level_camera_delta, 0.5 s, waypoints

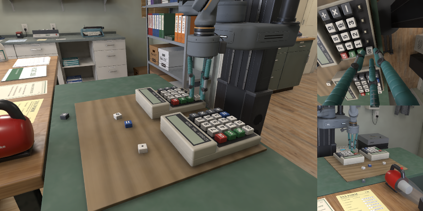R 144 260 647, 0 100 0, 59 0 81, 32. Camera 328, 0 43 90, 100 0 0

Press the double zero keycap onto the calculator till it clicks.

R499498501500500500468
